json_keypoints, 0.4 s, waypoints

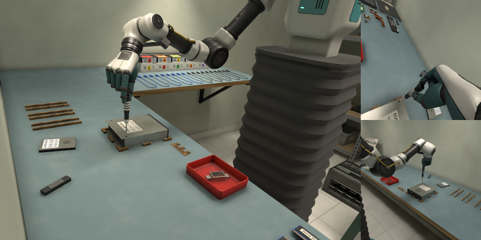R 574 -270 967, 10 9 -99, 81 57 14, 2, tips 22 37 124, 18 63 126, 6 45 63, -10 43 56, -21 38 54. Base. Camera 968 363 1226, -65 -65 -40, -73 67 9
{"arm": {"points": [561.7, -281.3, 1086.2, 565.3, -276.2, 965.8, 583.1, -263.5, 968.9], "thumb": [21.6, 36.9, 124.0], "index": [18.1, 62.9, 125.9], "middle": [6.5, 45.1, 62.5], "ring": [-9.8, 43.0, 55.8], "little": [-20.8, 38.4, 54.3]}, "base": [0.0, 0.0, 0.000]}

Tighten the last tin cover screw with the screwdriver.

{"arm": {"points": [576.8, -285.5, 1088.1, 575.9, -277.6, 968.0, 583.3, -259.2, 970.8], "thumb": [22.2, 58.3, 115.2], "index": [20.1, 39.5, 116.6], "middle": [6.5, 44.4, 63.3], "ring": [-10.0, 43.0, 55.5], "little": [-19.9, 38.7, 54.3]}}
